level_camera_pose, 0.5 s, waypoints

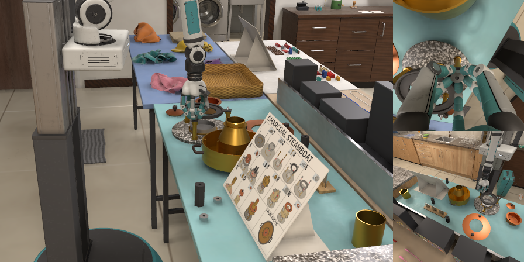R 4 726 1865, 0 100 0, -90 0 44, 24, tips 0 -24 147, 19 -7 147, 10 14 147, -11 15 147, -21 -5 148. Base. Camera 847, 1 39 92, 100 -2 0
R501681716500600500410500544024t500500500i500500500m500500500r500500500l500500500 B500500500

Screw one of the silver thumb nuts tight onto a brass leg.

R501682716500600499490501600006t500509496i485505493m492489492r509487492l517503492
